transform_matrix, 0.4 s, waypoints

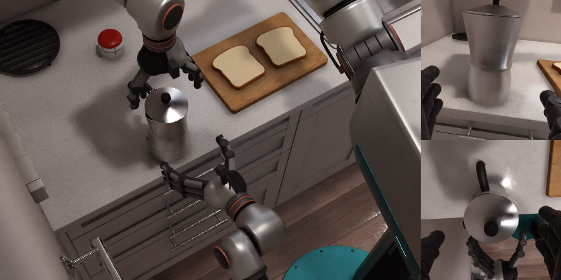R 451 -365 218, 0 0 -100, -96 -27 0, 116, tips 0 -68 144, 23 66 147, 0 66 146, -23 66 147. L 414 -266 81, 33 -93 -18, -94 -34 0, 125, tips 0 72 145, 23 -70 147, 0 -70 147, -23 -70 147. Base. Camera 569 312 1162, -16 -49 -86, -96 28 2
right matrix: 0.269 -0.963 0.003 0.451 -0.963 -0.269 -0.002 -0.365 0.003 -0.002 -1.000 0.218; gripper: 0.116; thumb: 0.000 -0.068 0.144; index: 0.023 0.066 0.147; middle: 0.000 0.066 0.146; ring: -0.023 0.066 0.147
left matrix: 0.061 -0.942 0.331 0.414 -0.165 -0.337 -0.927 -0.266 0.984 0.002 -0.176 0.081; gripper: 0.125; thumb: 0.000 0.072 0.145; index: 0.023 -0.070 0.147; middle: 0.000 -0.070 0.147; ring: -0.023 -0.070 0.147
base: 0.000 0.000 0.000

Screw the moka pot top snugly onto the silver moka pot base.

done
